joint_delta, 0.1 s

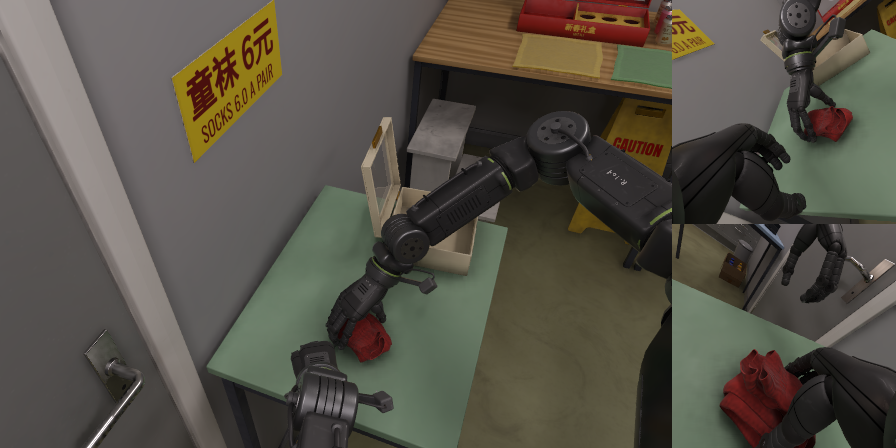R joints 92 50 -118 98 103 -27 -23, 528 -165 21, 0 2 -100, 52 86 2, 81, tips 12 -10 103, 18 88 105, 3 90 105, -11 90 102, -23 88 86. L joints 78 35 -90 104 62 -41 22, 525 -14 91, 10 -15 -98, -56 81 -18, 37, tips 12 -15 105, 18 -64 105, 3 -64 105, -11 -65 102, -23 -66 91. Torso joints 691. Base. Camera 311 353 819, 33 -65 -68, -90 -43 -3

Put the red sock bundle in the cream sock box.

R486496500494495511495493t500508501i500492500m500491500r500491500l500494503 L500500500500501500499501t500500500i500500500m500500500r500500500l500500500 B500500500
